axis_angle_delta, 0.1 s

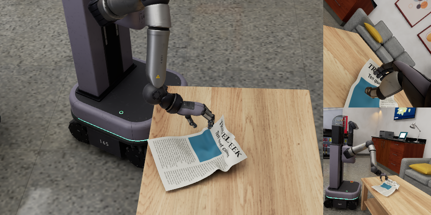R 507 -277 499, 26 16 -95, 85 43 31, 36, tips 13 14 105, 17 63 105, 3 63 105, -10 63 102. Camera 1108 -1379 1699, -42 61 -67, 85 53 -5

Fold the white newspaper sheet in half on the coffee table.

position: 0.4 0.5 -2.0; rotation: 0.25 -0.58 0.78 11.0; gripper: 3.5; thumb: 0.0 0.1 0.0; index: 0.1 0.0 0.0; middle: 0.0 -0.1 0.0; ring: 0.0 0.0 0.0
